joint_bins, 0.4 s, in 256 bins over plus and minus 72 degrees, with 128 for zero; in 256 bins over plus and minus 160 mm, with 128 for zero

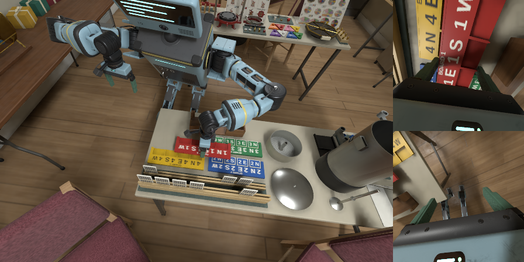R joints 150 38 -87 117 -63 97 -99, 409 -140 242, 0 0 -100, 0 -100 0, 110. L joints 132 59 -102 113 92 -83 -25, 484 291 52, 0 -1 -100, -98 -19 0, 88. Torso joints 291. Base. Camera 923 343 833, -55 -12 -83, -30 95 6

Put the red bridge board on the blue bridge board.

127 128 127 129 127 127 128 255 125 143 128 109 127 128 94 185 133 128 128 128
